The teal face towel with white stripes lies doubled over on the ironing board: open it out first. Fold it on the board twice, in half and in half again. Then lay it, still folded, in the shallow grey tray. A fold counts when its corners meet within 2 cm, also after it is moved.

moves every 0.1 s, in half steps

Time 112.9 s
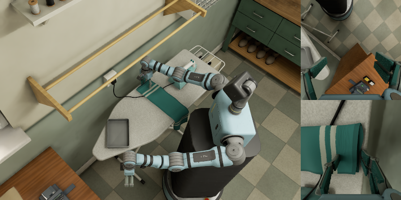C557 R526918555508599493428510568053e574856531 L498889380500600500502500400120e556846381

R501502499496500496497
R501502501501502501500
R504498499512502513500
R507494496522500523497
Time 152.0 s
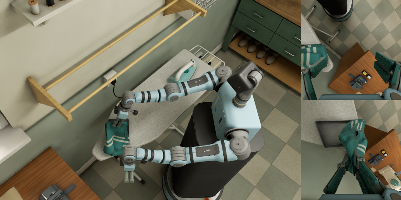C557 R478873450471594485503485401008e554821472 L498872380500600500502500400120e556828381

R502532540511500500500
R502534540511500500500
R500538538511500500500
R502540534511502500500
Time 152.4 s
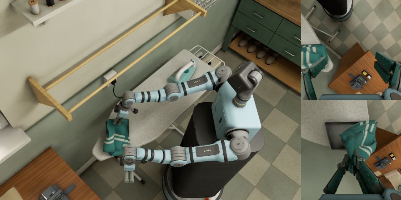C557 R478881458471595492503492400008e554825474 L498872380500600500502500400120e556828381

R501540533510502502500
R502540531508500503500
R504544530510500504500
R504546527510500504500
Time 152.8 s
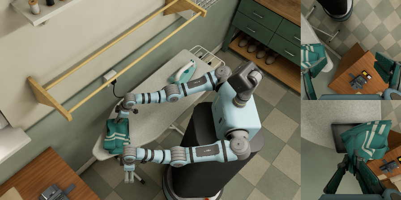C557 R479890465469595497502498400008e556830476 L498872380500600500502500400120e556828381

R502546526510500504500
R502546523510500507500
R502548520510500510500
R502546514508500512500
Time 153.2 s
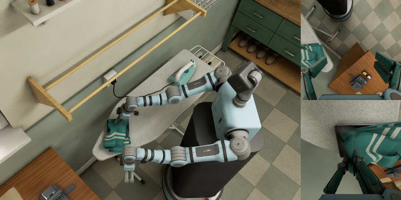C557 R479900469464593502503503400008e558836477 L498872380500600500502500400120e556828381

R503530509
R501512504
hold
R500500500503500500500
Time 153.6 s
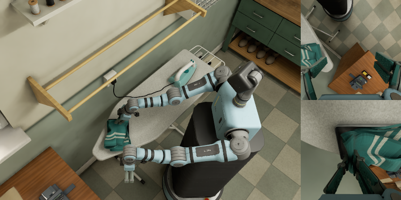C557 R479902470462592503503505400008e560840477 L498872380500600500502500400120e556828381

R500498500
R500498500503500500500
hold
hold
hold
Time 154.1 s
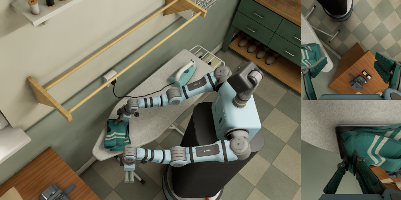C557 R479902470462592504503506400008e560839477 L498872380500600500502500400120e556828381

L500504500
Re503518497 L500510500e500512500
R500498500503500500500e506530497 L501518499e500522500
Re504540496 L501528499e500532500
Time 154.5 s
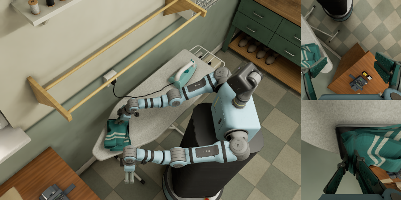C557 R479902470462592504503506400008e560842477 L498875380500600500502500400120e556831381

R500496500e503538497 L500530500e500532500
Re503540497 L500536500e500536500
Re500540497 L500538500e500540500
Re497538497 L500540500e500542500
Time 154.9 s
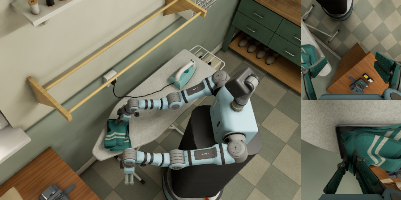C557 R479902470462592505503506400008e561850476 L498883380500600500502500400120e556838381

Re497536497 L501540501e500542500
Re496530498 L500534500e500536500
Re496524498 L500530500e500532500
R500500500e496520498 L500526500e500526500
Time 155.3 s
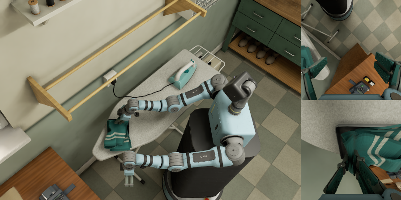C557 R479902470462592505503506400008e560858476 L498891380500600500502500400120e556846381

R500500500e499512499 L500516500e500518500
L501510501
hold
hold
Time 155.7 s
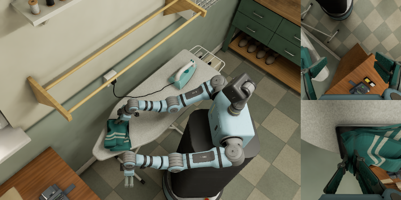C557 R479902470462592505503506400008e560859476 L498892380500600500502500400120e556849381

L501500499
hold
hold
L497498508505526509496
L494494517511552517489
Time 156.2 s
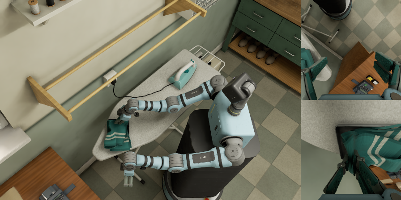C557 R479902470462592505503506400008e560859476 L497892381496600503490502400115e557850381

L491492522512566524500
L489492527511566526493
L485492531508566528500
L485492534506562530491
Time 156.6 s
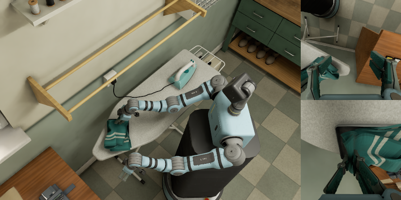C557 R479902470462592505503506400008e560859476 L495890387481597514446502416100e560857380

R500500500 L484492535503562533500
L483494538501562533490
L481498541498562535500
L481502541496560537490
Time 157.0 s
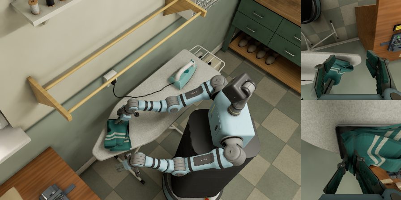C557 R479902470462592505503506400008e560859476 L491889395467591526416484448083e563863381

L479504542495558541500
L479506542493556542491
L481510541490554542500
L482514539489554544492
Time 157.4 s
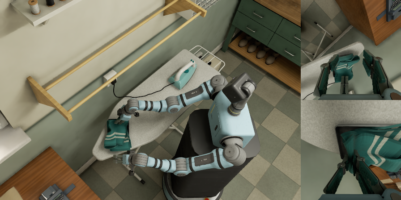C557 R479902470462592505503506400008e560859476 L487890403455581536411457486066e567868383

L483516538486552546500
L484518535485550551494
L485518534482548550500
L487518529480546552495
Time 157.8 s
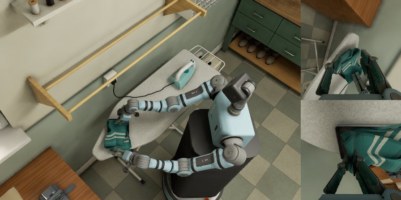C557 R479902470462592505503506400008e560859476 L483894411443568546433429522053e572874384

L488518525480542552500
L491516520480536549500
L495510513486522532500
L498504504494510514500
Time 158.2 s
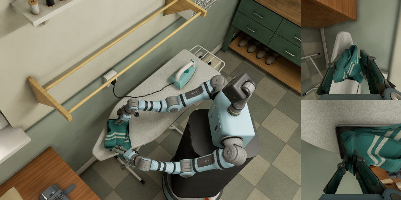C557 R479902470462592505503506400008e560859476 L481896414436557551462418543050e576879385

hold
hold
L494510511504508502492
L487522524506518503484
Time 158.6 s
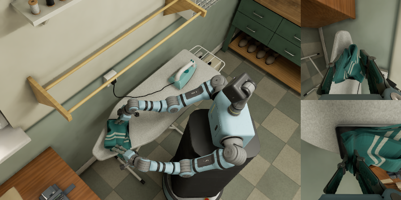C557 R479902470462592505503506400008e560859476 L481897415437556554464418544049e576878385

L482526531507522504500
L481526532506522503500
L482520531504514502500
L485514528501506501500
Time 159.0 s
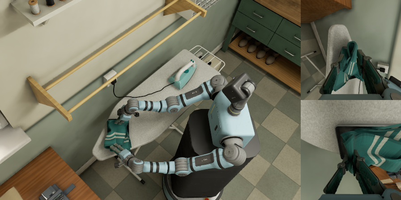C557 R479902470462592505503506400008e560859476 L477903422444552565472415545034e569871384

L488510525
L490508524
L488504522
L488504520
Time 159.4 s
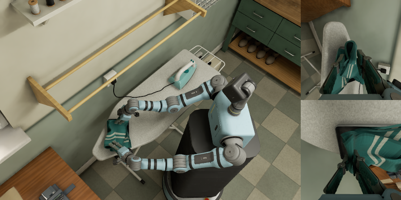C557 R479902470462592505503506400008e560859476 L474904427444552565472415545034e566867387

L493502513
hold
L500500500
hold
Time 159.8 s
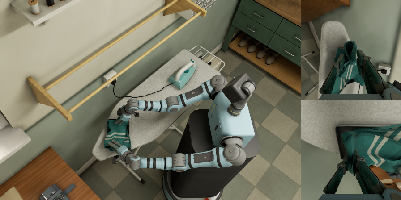C557 R479902470462592505503506400008e560859476 L473905428444552564472415545034e565865388

hold
L501500499500500500490
L501498499500500500480
hold
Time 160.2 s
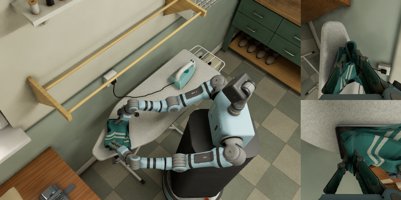C557 R479902470462592505503506400008e560859476 L473905428444552564472415545021e565866388

hold
hold
L501500501500500500493
L500500503500500500493
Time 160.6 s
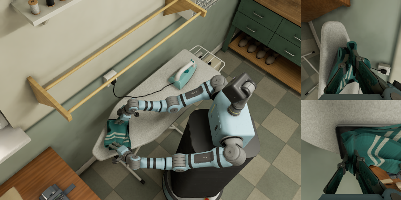C557 R479902470462592505503506400008e560859476 L474905428444552564472415545006e565866388

L499502501
L499500501
L501498499
L507486499504500502490
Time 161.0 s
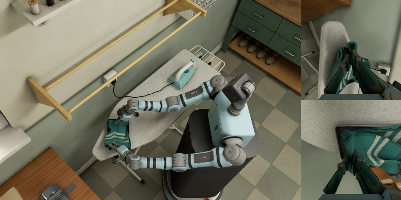C557 R479902470462592505503506400008e560859476 L473904428444552564472415545006e565865388

L514474498510502502500
L521470499511502503500
L527476499511502503500
L533484499511502503500
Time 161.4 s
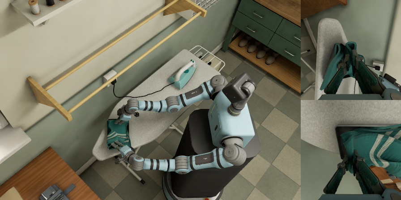C557 R479902470462592505503506400008e560859476 L477899428444547568473412540005e570872387

L535490499511500503500
L537492501511498503500
L541494502511500503500
L541496502511500503500
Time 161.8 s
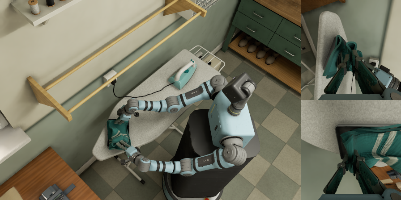C557 R479902470462592505503506400008e560859476 L486898427442541570475409532005e578880387

L538496502511500503500
L524496502
L510498502
hold
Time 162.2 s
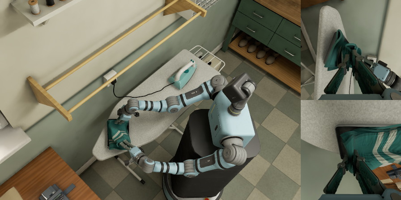C557 R479902470462592505503506400008e560859476 L490897428441538572476407529005e583884387

hold
hold
hold
R501510501496502498500 L500506500
R501520501490502496500 L500514500
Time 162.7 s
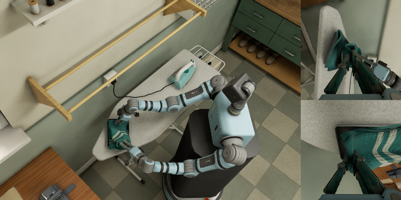C557 R479903470463593504502505400008e560859476 L490898428441538572476407529005e583884386

R503526503486500494500 L499518501
R503526503485500493500 L499518501
R504524502485500493500 L499516501
R503522500483500494510 L499516501
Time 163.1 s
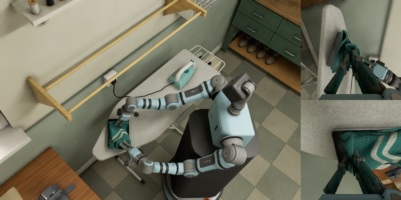C557 R480908470467594496502496400008e558858480 L489901428442538572476407529005e583884386

R501514499487500495500 L500510500
R500506497494500497510
hold
R500498497499500501510
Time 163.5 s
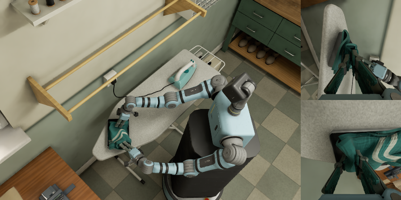C557 R480910470470595490502490401020e557856481 L489903428441538572476407529005e583884387

R500496497
R501494499500500500506
R506482506494500500500
R511466512490500501503
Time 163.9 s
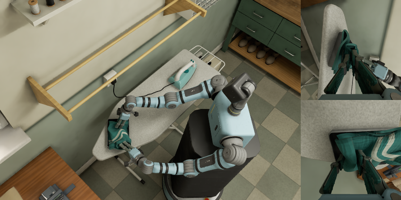C557 R480908470469594488502488401034e558857482 L489903428441538572476407529005e583884386

R515460516486500502500
R517456517484500501504
R515454522484500501500
R516452523484500501504
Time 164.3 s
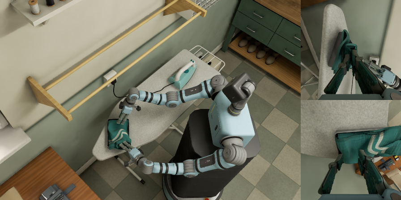C557 R483901473468592480502479402042e560862487 L489903428442538572476407529005e583884386

R519446529483502502500
R520440533483502502504
R520440536484502504500
R520442536484500504500
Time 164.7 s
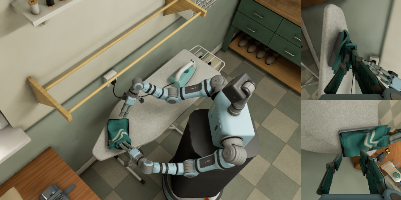C557 R487888480464588469502467406050e562864496 L489903428442538572476407529005e583884386

R514462523489500503500
hold
hold
R500500500
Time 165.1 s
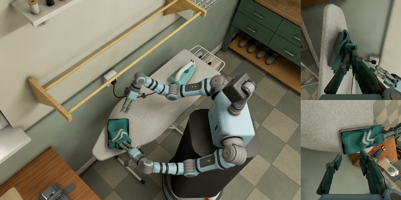C557 R489883483463586465502463407050e562864500 L489903428441538572476407529005e583884387

L499500499
L499500493
L499500484500502500500
L498502480501504501500
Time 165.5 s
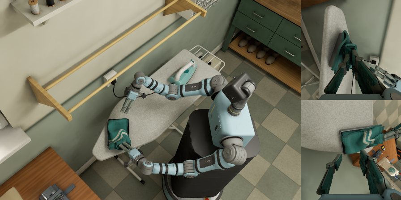C557 R489883483463586465502463407050e562864501 L489903427442538572476407529005e582884385

L495504477501506501500
L496504479500506500500
L498504480
L500508489500502500500
